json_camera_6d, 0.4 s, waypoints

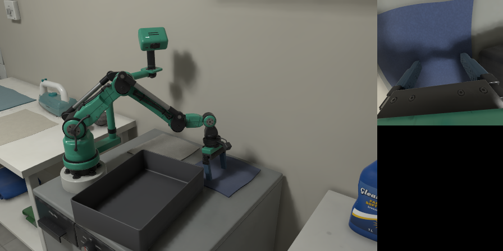R 92 150 1118, 16 94 31, -63 34 -70, 76. Camera 638, -1 -91 -42
{"arm": {"position": [0.092, 0.150, 1.118], "rotation": [0.764, 0.083, -0.640, -0.625, 0.338, -0.703], "gripper": 0.076}}

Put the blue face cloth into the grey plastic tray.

{"arm": {"position": [0.093, 0.161, 1.121], "rotation": [0.764, 0.083, -0.639, -0.625, 0.338, -0.704], "gripper": 0.076}}
